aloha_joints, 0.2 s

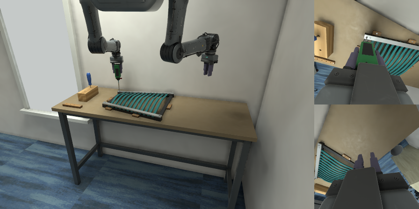R joints -14 -7 27 115 4 -99 6, 301 -392 286, 0 0 -100, -61 -79 0, 23. L joints 3 0 9 84 6 -87 -3, 442 317 204, 0 0 -100, 21 -98 0, 46. Torso joints 758. Base. Camera -970 -414 641, 87 25 -42, 27 -96 0
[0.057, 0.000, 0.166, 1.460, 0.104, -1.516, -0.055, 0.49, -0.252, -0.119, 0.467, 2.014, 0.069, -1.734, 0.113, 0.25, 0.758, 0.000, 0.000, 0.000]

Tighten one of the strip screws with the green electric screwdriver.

[0.059, -0.001, 0.169, 1.439, 0.103, -1.496, -0.057, 0.39, -0.252, -0.119, 0.468, 2.014, 0.069, -1.734, 0.112, 0.25, 0.758, 0.000, 0.000, 0.000]
